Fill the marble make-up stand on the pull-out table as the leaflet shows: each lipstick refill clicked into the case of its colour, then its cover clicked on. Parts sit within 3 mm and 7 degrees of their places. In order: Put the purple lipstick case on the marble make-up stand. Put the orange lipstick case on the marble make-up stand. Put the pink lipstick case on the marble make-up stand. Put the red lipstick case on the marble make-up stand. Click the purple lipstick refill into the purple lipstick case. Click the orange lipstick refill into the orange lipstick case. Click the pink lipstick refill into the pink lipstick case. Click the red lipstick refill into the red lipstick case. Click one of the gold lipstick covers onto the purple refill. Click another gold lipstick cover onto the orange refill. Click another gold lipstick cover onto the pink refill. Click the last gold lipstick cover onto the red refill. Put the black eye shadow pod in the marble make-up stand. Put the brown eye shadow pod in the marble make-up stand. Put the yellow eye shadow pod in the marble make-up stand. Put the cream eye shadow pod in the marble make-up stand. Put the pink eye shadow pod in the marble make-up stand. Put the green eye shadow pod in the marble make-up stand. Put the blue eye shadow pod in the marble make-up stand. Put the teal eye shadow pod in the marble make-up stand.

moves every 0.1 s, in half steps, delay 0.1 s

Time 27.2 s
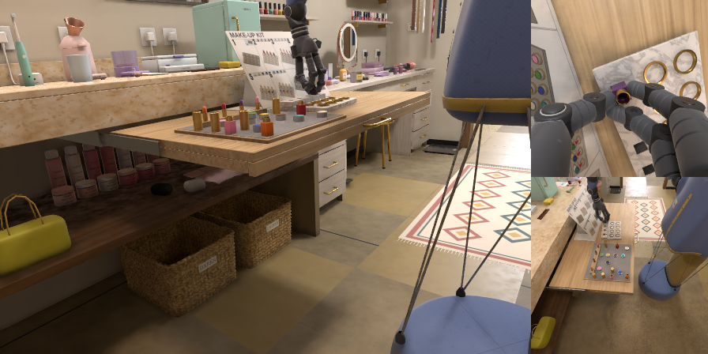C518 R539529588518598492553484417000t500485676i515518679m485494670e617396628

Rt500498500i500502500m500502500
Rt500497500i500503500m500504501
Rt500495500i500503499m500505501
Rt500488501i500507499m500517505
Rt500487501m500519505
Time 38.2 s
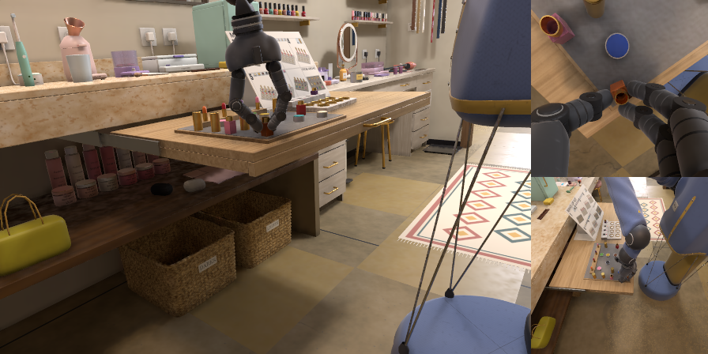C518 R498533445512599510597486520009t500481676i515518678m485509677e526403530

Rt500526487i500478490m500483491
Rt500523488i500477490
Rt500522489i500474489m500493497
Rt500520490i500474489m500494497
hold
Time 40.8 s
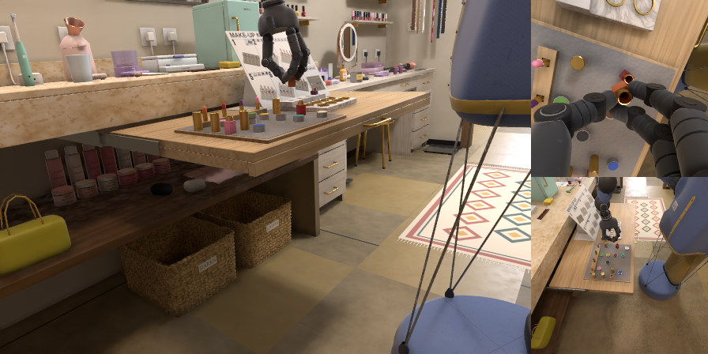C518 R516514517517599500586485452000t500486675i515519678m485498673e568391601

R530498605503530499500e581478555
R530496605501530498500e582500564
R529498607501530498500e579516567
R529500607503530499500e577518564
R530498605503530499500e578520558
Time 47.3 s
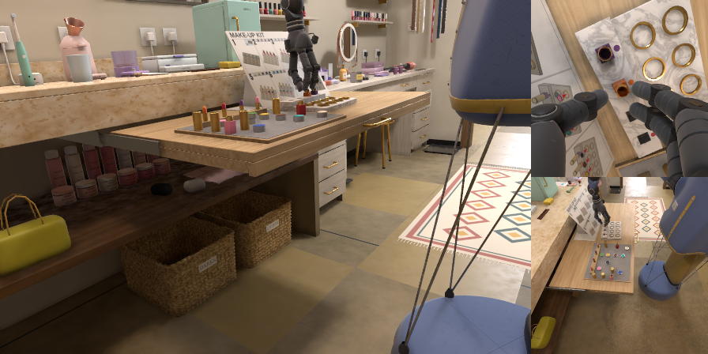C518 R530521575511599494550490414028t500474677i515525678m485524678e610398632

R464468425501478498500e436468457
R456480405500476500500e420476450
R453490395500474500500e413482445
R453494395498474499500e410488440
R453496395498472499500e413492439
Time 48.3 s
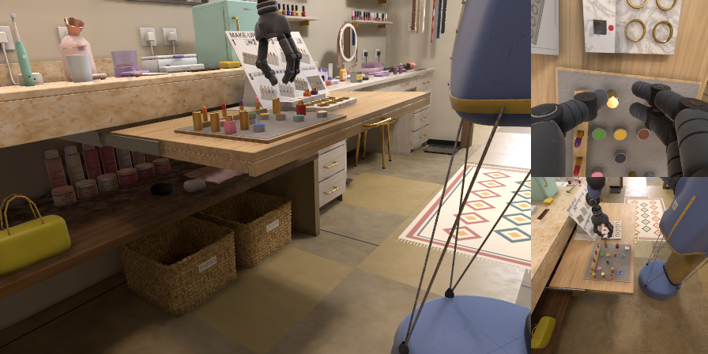C518 R508516526514599500583488446028t500474677i515525678m485524678e565387595

R453496395500472500500
R452498397497472501500
R452498397497472501500e440498408
R455496396500472500500
R455496396500472500500
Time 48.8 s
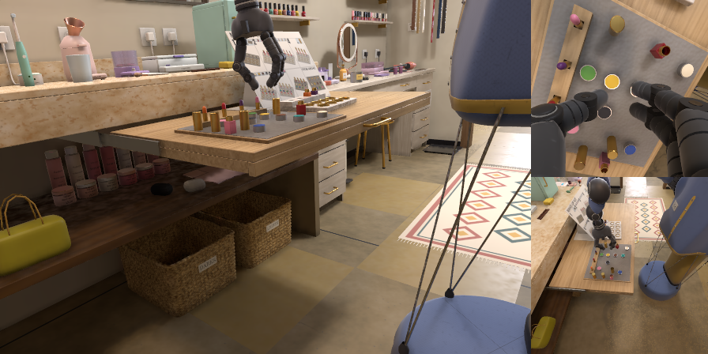C518 R493516495515599504595487472028t500474677i515525678m485524678e547386569

R453498395499472502500
R452498397499474502500e457504397
R454500398498474499500e461504392
R457506401498476499500e464510393
R461512411499478502500
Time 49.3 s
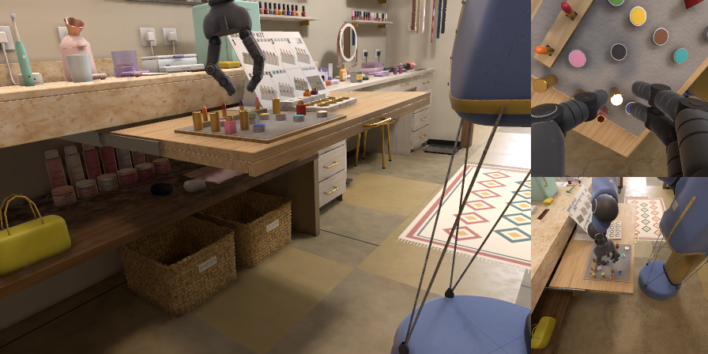C518 R481516467515599507599485497028t500474677i515525678m485524678e536387539

R472520438499484502500
R486524468499488502500
R496516488
R501504496
hold
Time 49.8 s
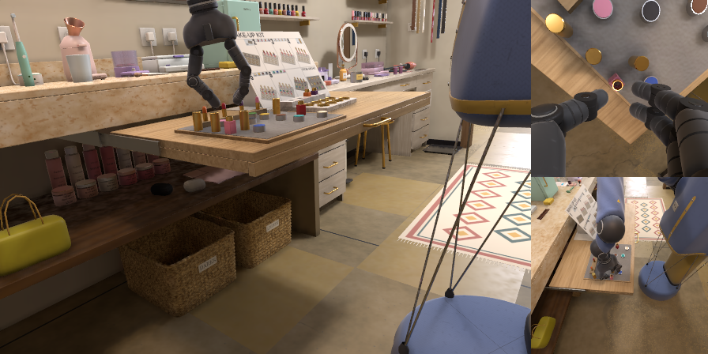C518 R476521458514599508599486507028t500474677i515525678m485524678e532390528

hold
hold
hold
R504498501
hold
hold
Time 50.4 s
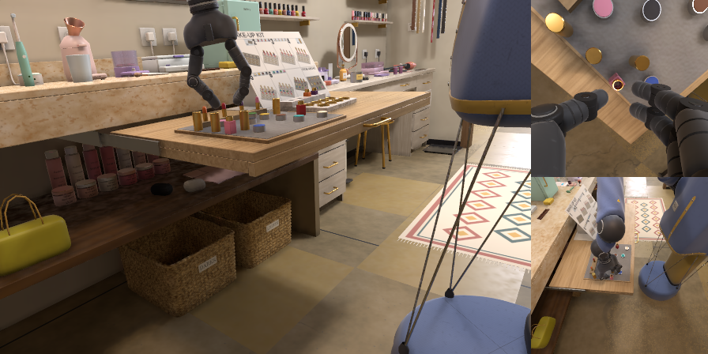C518 R477521458513599508599486507028t500474677i515525678m485524678e532390529

hold
R503520499500498500500
R502540501
R502546501500498500500
R500540500
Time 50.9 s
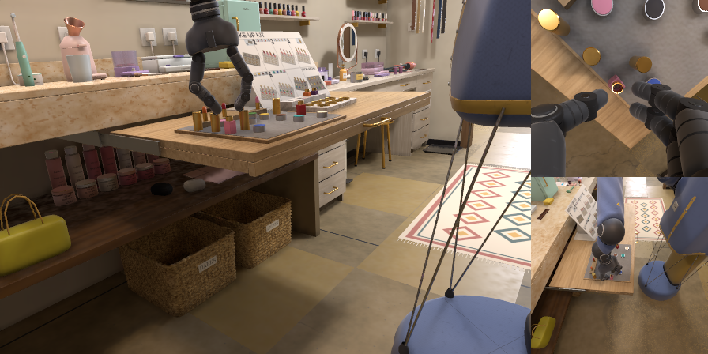C518 R477528459514599508599486508028t500474677i515525678m485524678e530394529

R503530499
R503520499
R502508501
hold
hold
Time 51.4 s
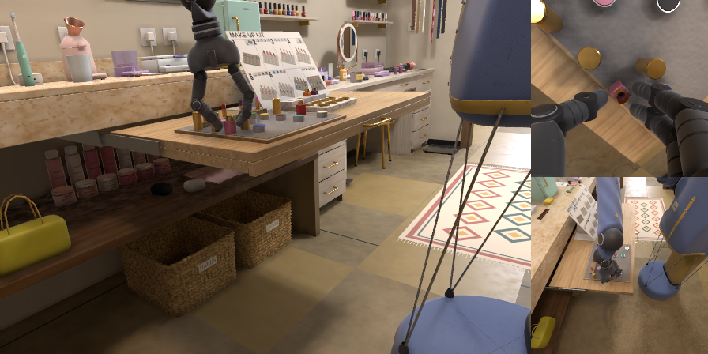C518 R477533459513599508599486508028t500474677i515525678m485524678e529398529

hold
Rt500505500i500495500m500495500
hold
Rt500505500i500494500m500495500
Rt500505500i500494500m500495500
Rt500505500i500494500m500495500
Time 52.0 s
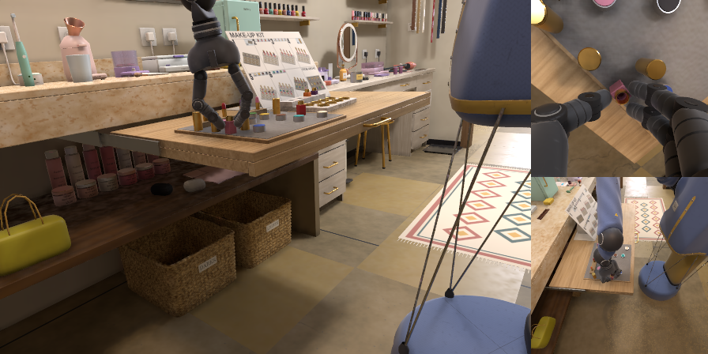C518 R477533459513599508599486508016t500480677i515519679m485518678e529398529

Rt500501500i500499500m500495500
Rt500499499i500500499m500495500
Rm500495500
Rm500495500
Rm500494500
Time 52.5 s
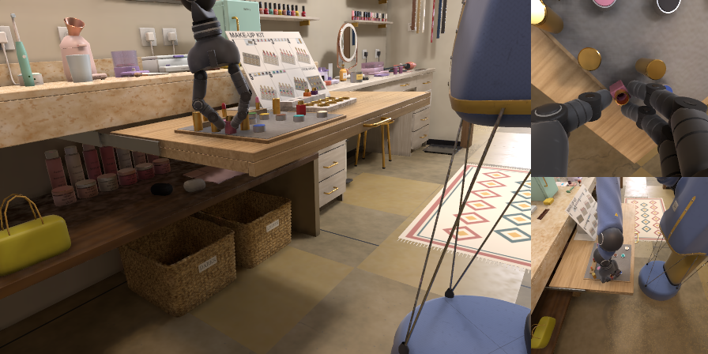C518 R477533459513599508599486508014t500479676i515519678m485512678e529398529

Ri500499500m500499500
Rt500510496i500491497m500493496
Rt500520492i500484494m500487493
Rt500526488i500479491m500482491
Rt500522490i500478491m500487494
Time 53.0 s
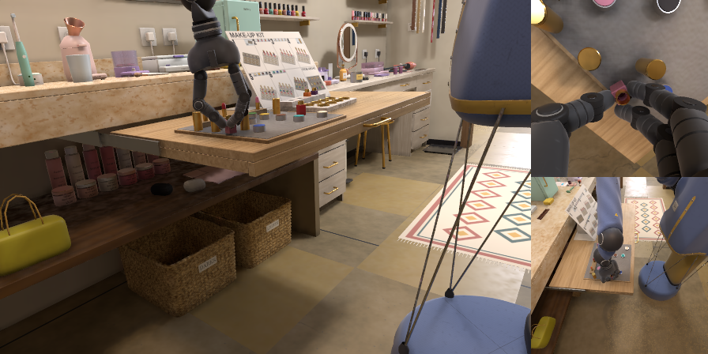C518 R477533459513599508599486508000t500486674i515519678m485498672e529398529

Ri500476490m500491496
Ri500474489
hold
Rt500519491
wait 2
R501468498
R503436499
R503424503502502501500e523454499
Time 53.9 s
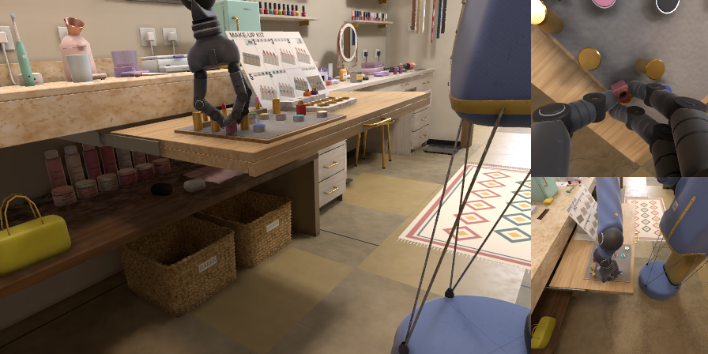C518 R477527459513599508599486508000t500486674i515519678m485497672e531394530

R507432511502506501500e523458506
R516446533500512500500
R528462562501520498500
R539476585501526498500
R544486595501528498500
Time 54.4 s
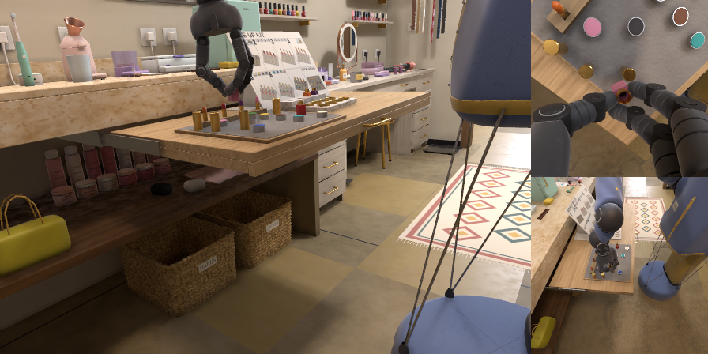C518 R481514469514599507599487496000t500486674i515519678m485497672e538386543

R547494598501530498500e536500607
R548498596501530498500e539502604
R546498596501530498500e542508601
R544498595501530498500e545510598
R545500598501532498500e551512598
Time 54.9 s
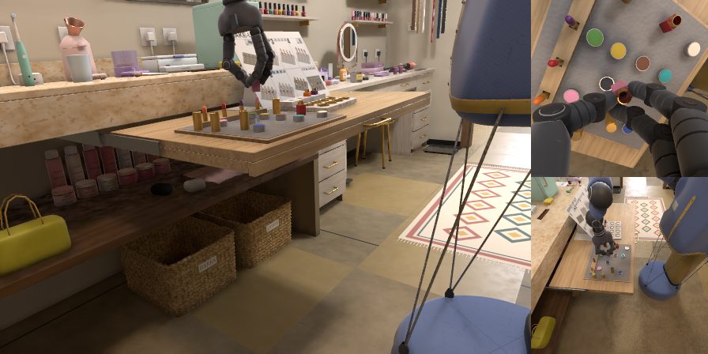C518 R494514498515599502593486466000t500486674i515519678m485497672e550386573

R545498598501532498500t500518492i500473488e555512595
R545498598501532496500e558512591
R544498595501530498500e562512586
R546500596501530498500e567514584
R546498596501532498500e572516581
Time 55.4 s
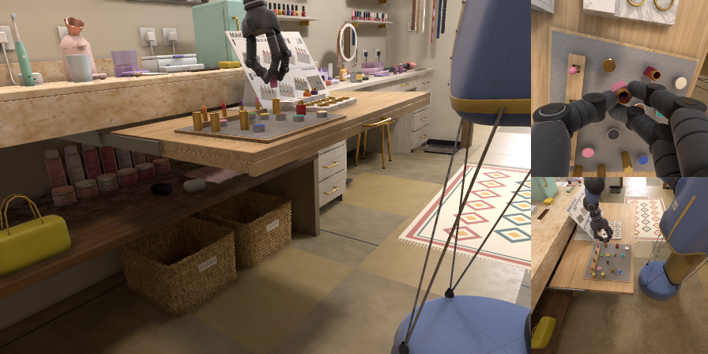C518 R506514526516599497579485440000t500486675i515519678m485497672e568389599

R546498596501532498500e574516576
R546498596501530498500e577516572
R546498596501530498500e578518569
R544500595503530499500e577520564
R543506591503526499500e574522557
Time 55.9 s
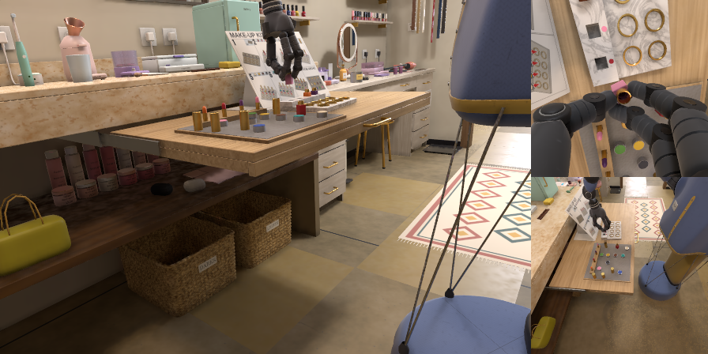C518 R518514553515598492558485420000t500486675i515519678m485497672e590393619

R539514579501524498500e564524547
R526520553501518498500
R514524528503512499500
R506516508503506499500
hold
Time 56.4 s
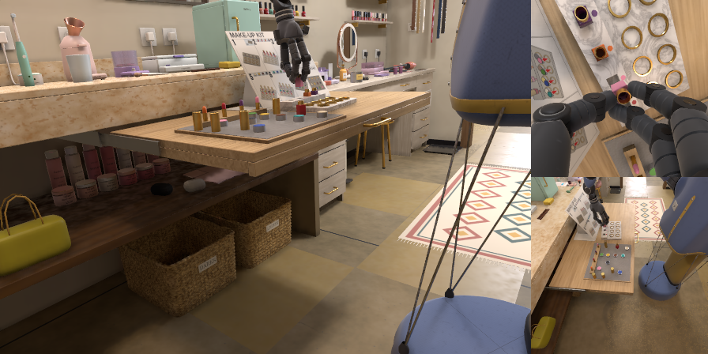C518 R524519566515598490545484412000t500486675i515519678m485497672e600398628

hold
R501496498
hold
R499496497
R497496497i500472488m500493497
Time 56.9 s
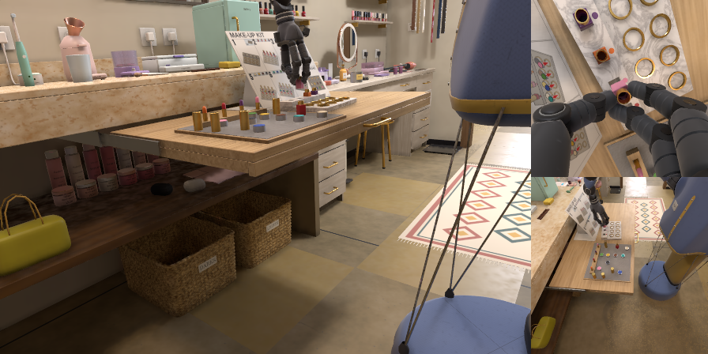C518 R524519566515598490545484412000t500486675i515519678m485496672e600398628

hold
hold
hold
R501516498501500503500
R501532498503500505500t500519492i500472487
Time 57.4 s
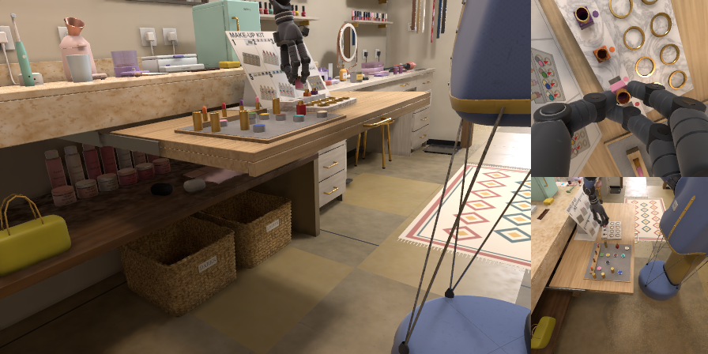C518 R524522566514599491545485412000t500486675i515518678m485491670e600399628

R501532498
R501522496
R501510496499500502500
Ri500471486m500497498
hold
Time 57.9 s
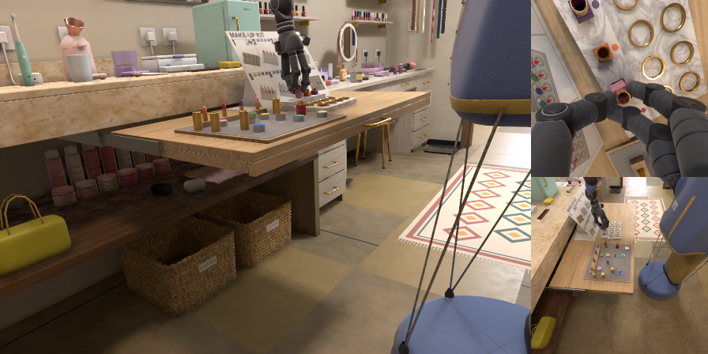C518 R523526566513599491545486412000t500487675i515518678m485491670e599403629

hold
R504498495501502503500
R504498495503504503500
hold
R501496496
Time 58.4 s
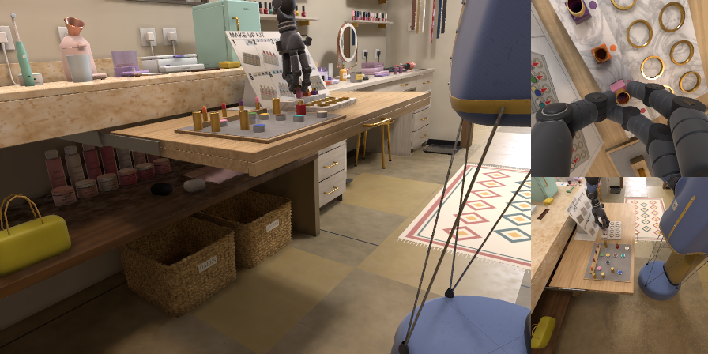C518 R524526566511599492544488411000t500487675i515517678m485491670e600403630

hold
hold
R501500498499502504500
R501502498501504504500
R501504498
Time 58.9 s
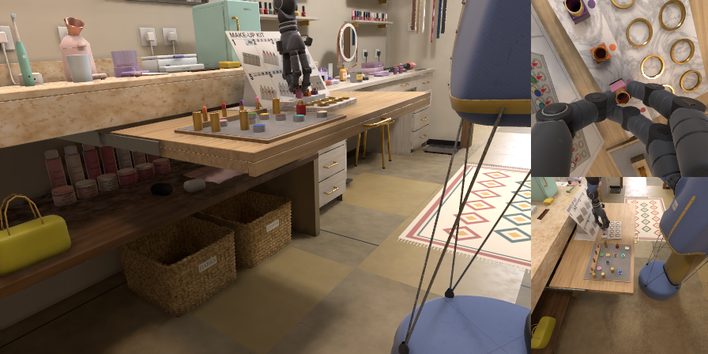C518 R524527566509599492543489410000t500488675i515517678m485491670e601403630

R499504496499500502500
R501504496
hold
hold
hold
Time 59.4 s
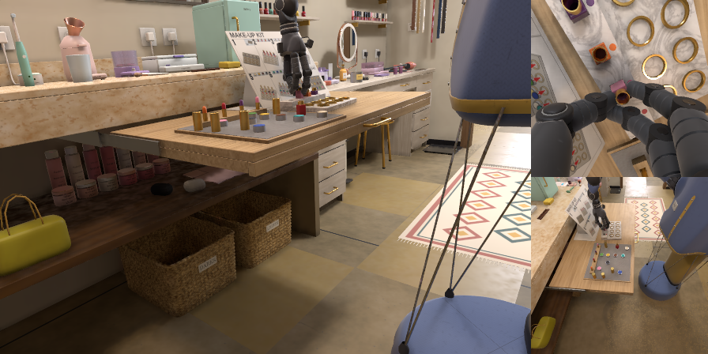C518 R524528566508599491543488410000t500487675i515517678m485491670e601404631

hold
hold
hold
hold
R501500496
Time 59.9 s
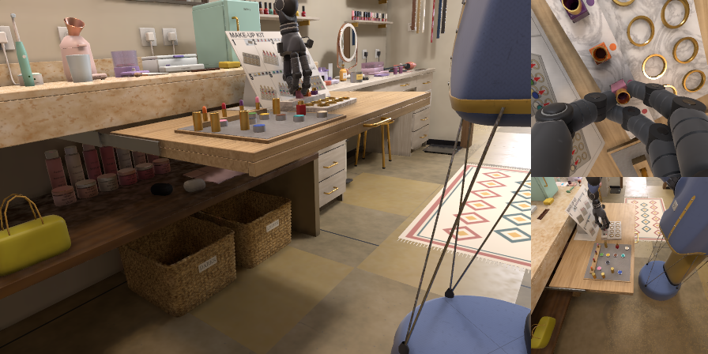C518 R524528566508599491543489410000t500486676i515518678m485491670e601404631

R501504496
R501506496
R503506497e498502499
hold
hold
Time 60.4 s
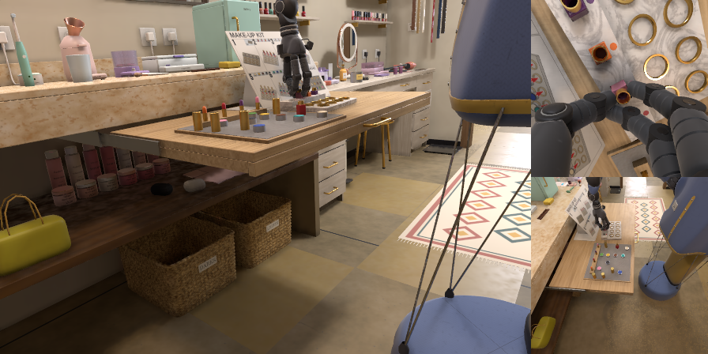C518 R524530566508599491543489410000t500486676i515518678m485491670e601404631

hold
Rt500510496i500484494m500499499
Rt500501500i500499500m500499500
Rt500499500i500501500m500502500
Rt500497500i500502500m500503501
Rt500496499i500503499m500505500
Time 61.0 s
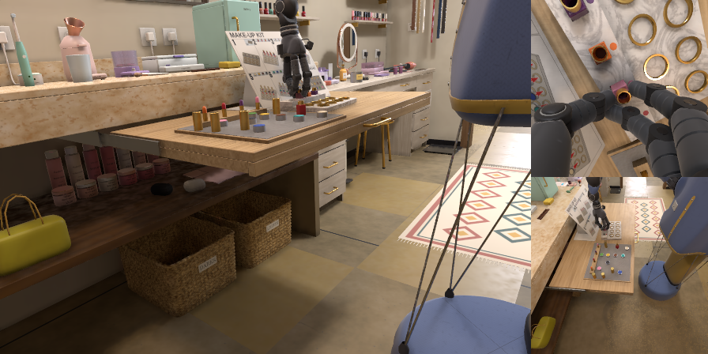C518 R524530566508599491543489410000t500484676i515521679m485491670e601404631

Rt500491500i500507499m500515503
Rt500491501i500509499m500525506
Rt500492502m500523508
Rt500495502i500501500m500520506
Rt500496501i500496500m500513503
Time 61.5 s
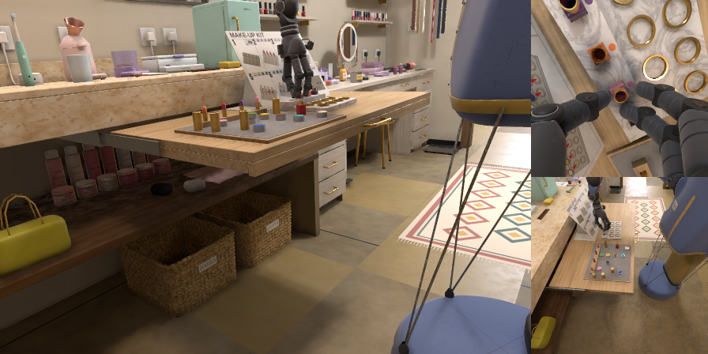C518 R524530566508599491543488410024t500477676i515529678m485518677e601404631

Rt500495501
hold
Rt500496501m500502501
Rt500496501
R501484498
R501458498
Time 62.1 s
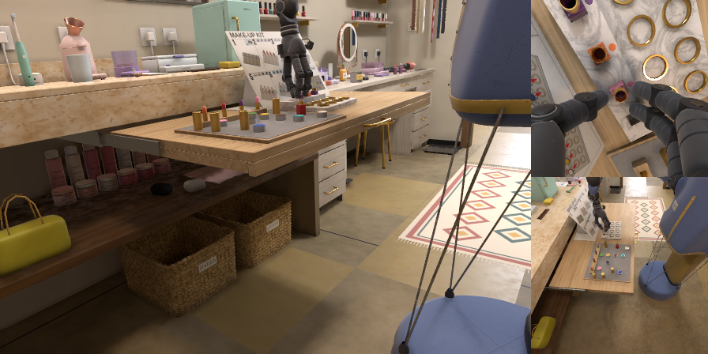C518 R524529566508599491543489410029t500474676i515525678m485524678e601404631

R499442485500504500500t500500501
R497444465501510498500t500502500
R497460440501516498500e479478480
R493472413499522497500e463486477
R492482398499526497500e450496473
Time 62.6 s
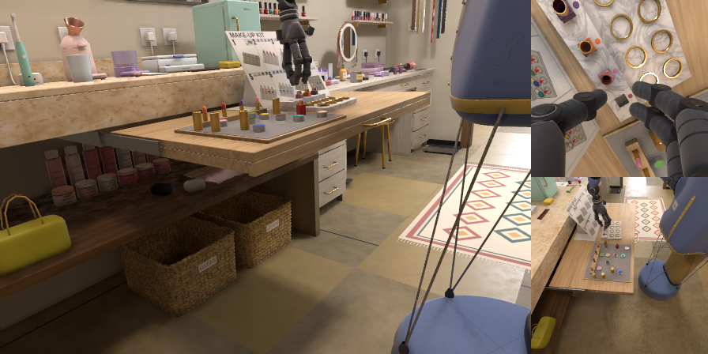C518 R524517556508599491534489407029t500473677i515525678m485524678e598397626

R492490392499526497500e444502471
R493494390499528497500e443506470
R495498391496528499500e441510467
R494502392496526499500e443512470
R493506396496524499500e439516467
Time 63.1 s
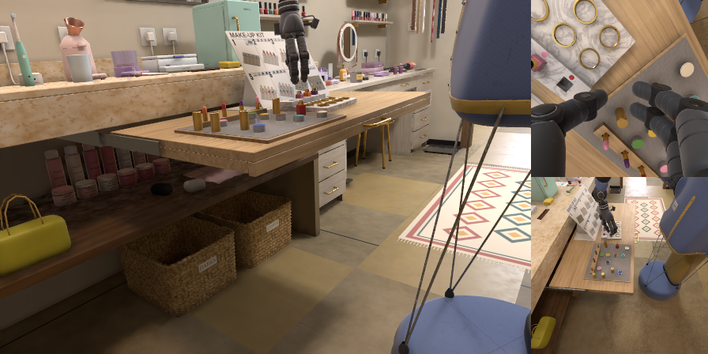C518 R522516525507599488506487401029t500473677i515525678m485524678e581397616

R496516418496520499500e450524474
R498522449498514499500e468524489
R500520475497508501500e484524499
Re498514506
hold
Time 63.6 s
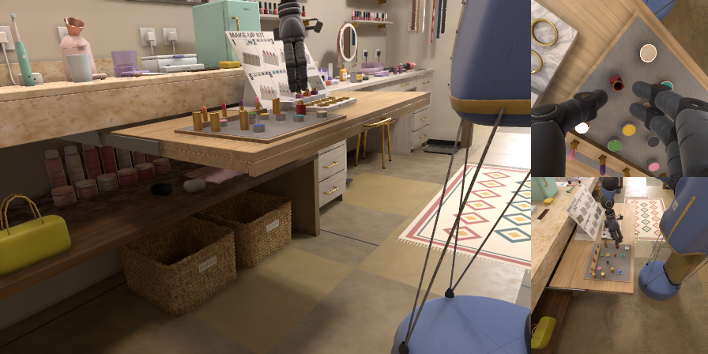C518 R521521512507599486495486401029t500473677i515525678m485524678e572401611

R501498498500500500500
R499498496
R499508497
R499528497
R501542498
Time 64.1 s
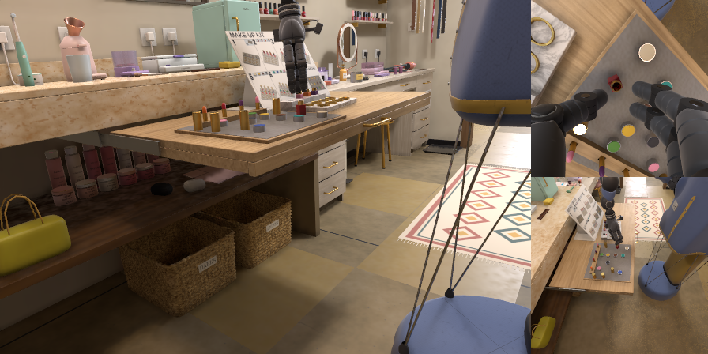C518 R521524512507599486495486401029t500473677i515525678m485524678e571403611

R501544498
R501536498
R503526497
R501514498e497508501
R501504498
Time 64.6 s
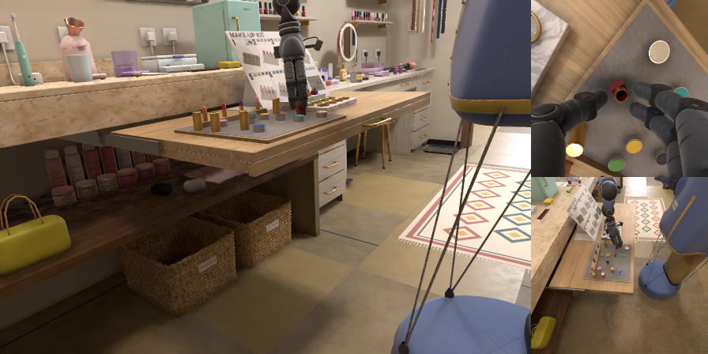C518 R521533512507599486495486401029t500473677i515525678m485524678e568409611

hold
hold
hold
Rt500506500i500495500m500494500
hold
Rt500506500i500495500m500494500
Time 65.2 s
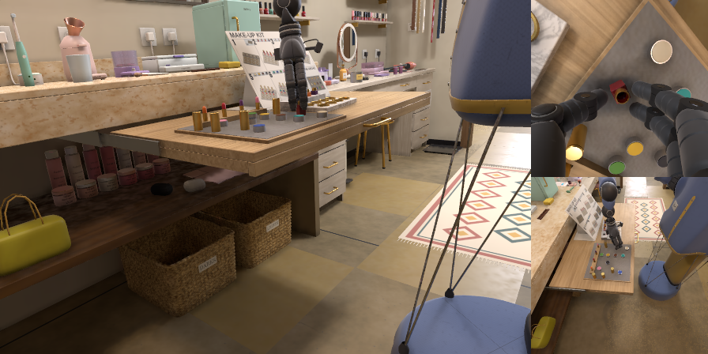C518 R521533512507599486495486401024t500476677i515523678m485522678e568408611

Rt500506500i500495500m500494500
Rt500506500i500495500m500494500
Rt500506500i500495500m500494500
Rt500500499i500500499m500494499
Ri500500499m500494499
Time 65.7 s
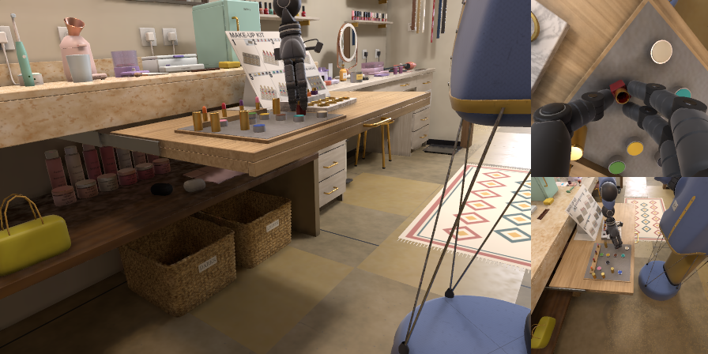C518 R521533512507599486495486401011t500482678i515519679m485513679e568408611

Rm500494500
Rt500512496i500491498m500494498
Rt500522491i500484494m500489494
Rt500528486i500477491m500484490
Rt500525488i500475490m500487493
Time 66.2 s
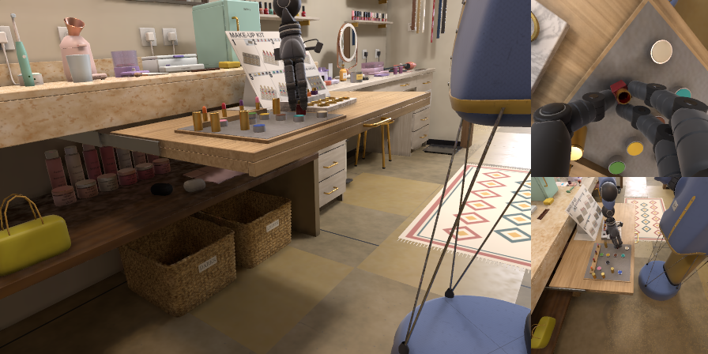C518 R521533512507599486495486401001t500487675i515521679m485501674e568408611

Rt500522489i500474489
Rm500493497
Ri500473489
hold
hold
R501470498
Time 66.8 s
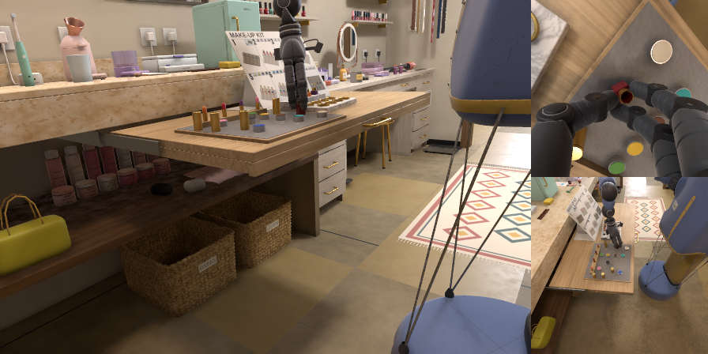C518 R521533512507599486495486401000t500488675i515521679m485499673e568408611

R501440498
R500428500500498500500
R500436506501494498500e527462503
R496450530499486497500e534468512
R493468557499480497500e541482522
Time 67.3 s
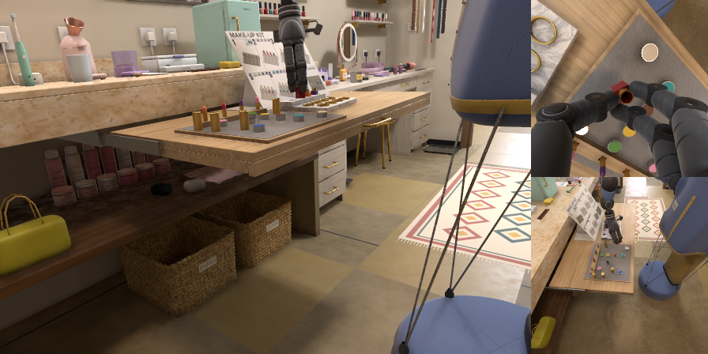C518 R520517516508599486500486401000t500488675i515521679m485499673e575399612

R491480582497474497500e547492531
R491490594497470495500e545496530
R490494598499468496500e537494523
R490500598499466496500t500521490i500472488e528494516
R491506594499468496500e521494511
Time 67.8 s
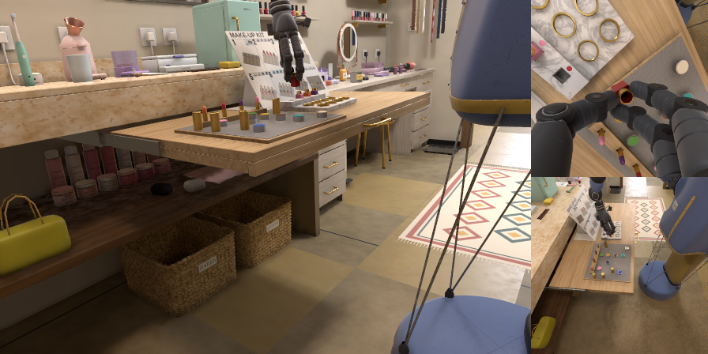C518 R517515541515598485527482406000t500488675i515521679m485499673e587397619

R493512584501472496500e513498506
R495516558503480499500e500502500
R496520530503488499500
R499514510503492499500
hold
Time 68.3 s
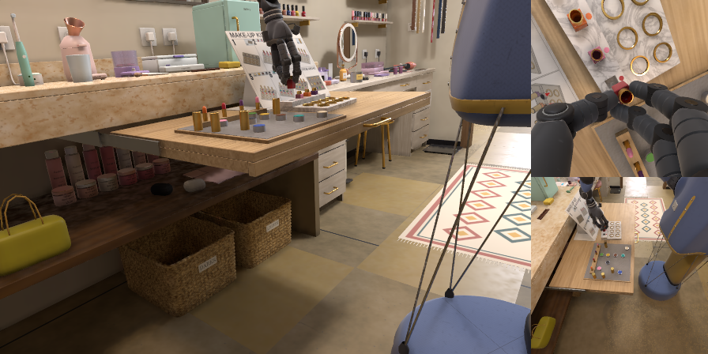C518 R516519555520597488542480412000t500488675i515521679m485499673e588397620

hold
hold
R501516498503502503500
R501532498
R501532498502502501500
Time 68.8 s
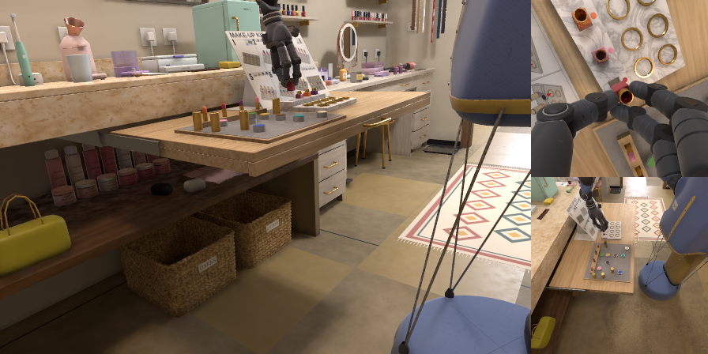C518 R516522555518598489542482411000t500488675i515521679m485499673e587399620

R501522498
R501510496
Ri500471487m500493496
hold
hold
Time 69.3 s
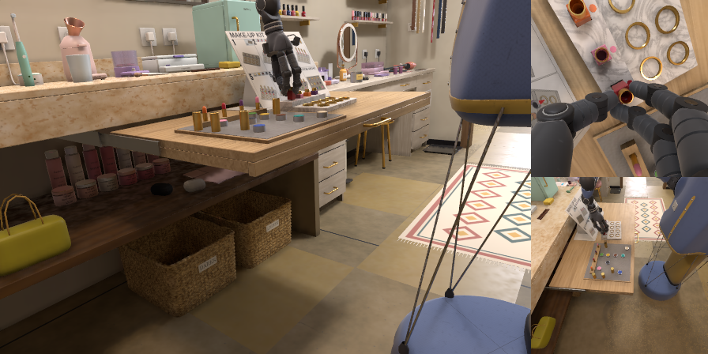C518 R516527555518598489542483411000t500488675i515521679m485499673e586401621

R501500498500498500500
R501502498498496499500
R501506498
R501506498
hold
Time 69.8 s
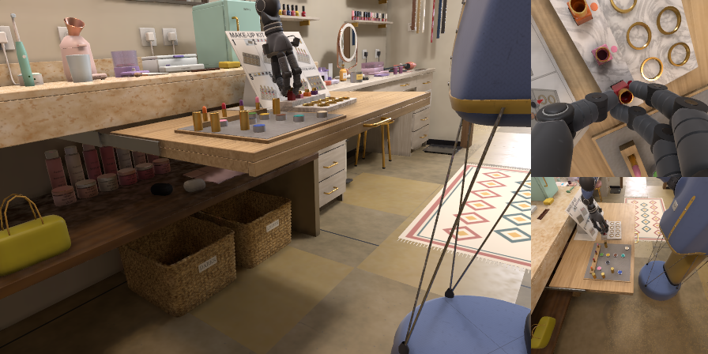C518 R516528555519598489543482412000t500488675i515521679m485499673e585402621

Rt500520490
R501498498
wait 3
R501500496
R501502496
R501504498
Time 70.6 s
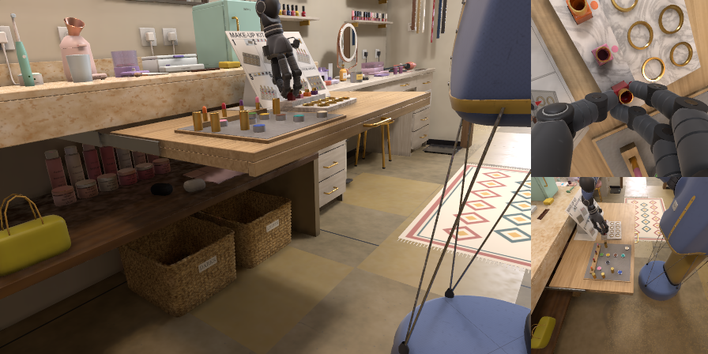C518 R516529555519598489543482412000t500488675i515521679m485499673e585403621

R501504498
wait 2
Rt500515493i500477490m500495497
Rt500505498i500492497m500498499
Rt500499500i500501500m500501500
Rt500498500i500502500m500502500
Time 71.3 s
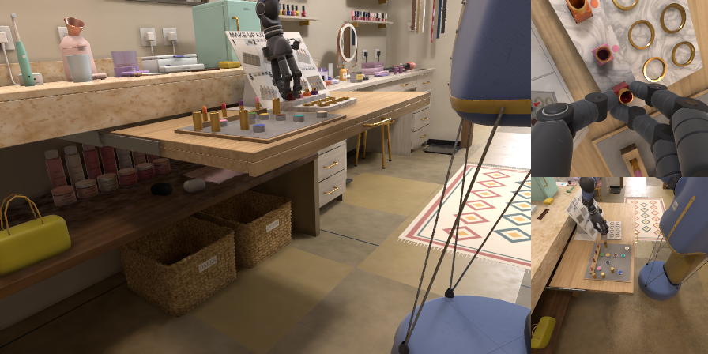C518 R516530555519598489543482412001t500487676i515522679m485499673e585403621

Rt500497500i500502500m500504500
Rt500496500i500503499m500505500
Rt500489501i500506499m500517503
Rt500487501i500506499m500522505
Rt500487502i500502500
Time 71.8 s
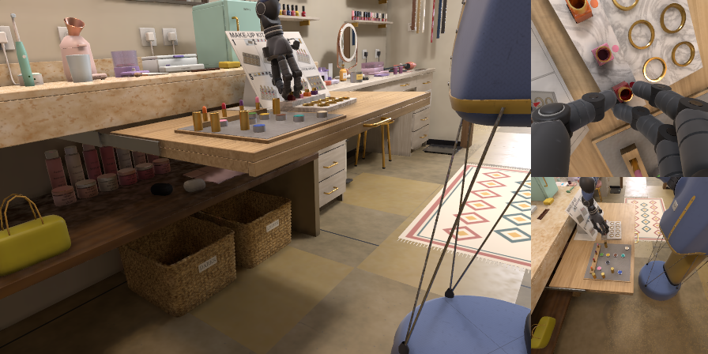C518 R516529555519598489543482412014t500482675i515527678m485509674e585403621

R501500498t500490502i500497500
Rt500493501i500494500m500503501
Rt500501500
Rt500504500
Rt500505500
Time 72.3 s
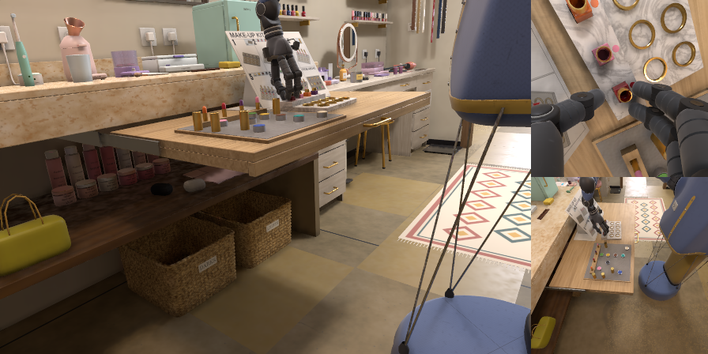C518 R516530555519598489543482412029t500472677i515524678m485523678e585403621

R501492496
R501470498m500501500e508482496
R497448495e511470493
R485442482499498502500e501470485
R471452467499494502500
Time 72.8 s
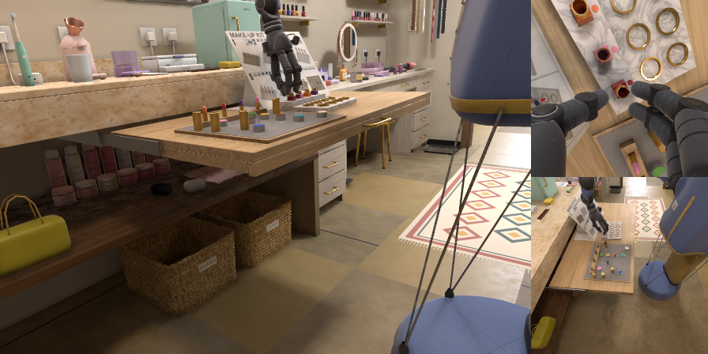C518 R515523555518598489543482412027t500475677i515524678m485524678e586397619

R450466449501490504500
R433478431500488506500
R426488424500488506500e434496446
R427492422497488508500e435498444
R427494422497488508500e436502445
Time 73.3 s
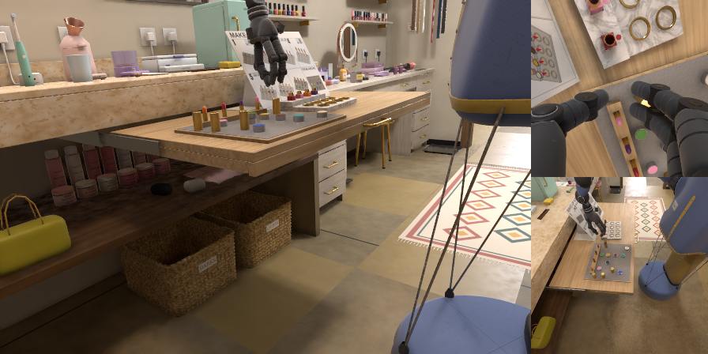C518 R497516537515598490554483417027t500475677i515524678m485524678e571394605

R426498424499488508500e437506443
R430506428499490508500e440514446
R436510434497492508500e448518453
R456516456497492508500
R477522475
